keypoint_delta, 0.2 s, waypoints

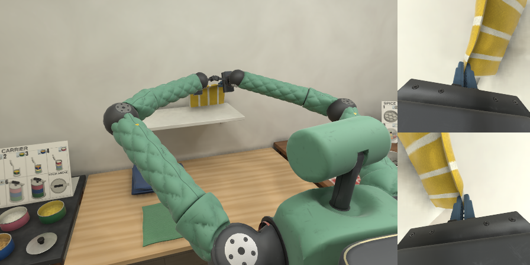R 121 329 1430, -34 35 88, -9 -94 33, 4. L -30 329 1390, -13 35 93, 9 94 -34, 4. Base. Camera 850, -1 41 91, 100 2 0

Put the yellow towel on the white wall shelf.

R501506493500496503501504500 L502507494499496502500504499 B500500500
